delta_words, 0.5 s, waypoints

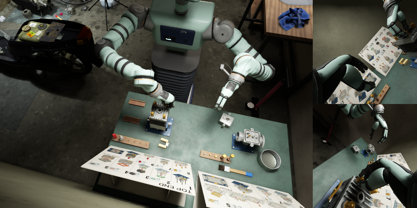R 40 763 394, -1 100 0, 94 1 -33, 7, tips 12 28 105, 20 49 106, 5 47 106. L 264 728 372, -23 90 -37, 46 43 78, 37, tips 12 -14 105, 17 -64 105, 4 -64 106. Base. Camera 969, -1 89 46, 100 1 0

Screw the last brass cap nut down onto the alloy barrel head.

R away 1 cw 63 close 7t502516495i498491497m500496497 L left 1 away 1 tipaway 0 close 1t500500500i500500500m500500500 B500500500
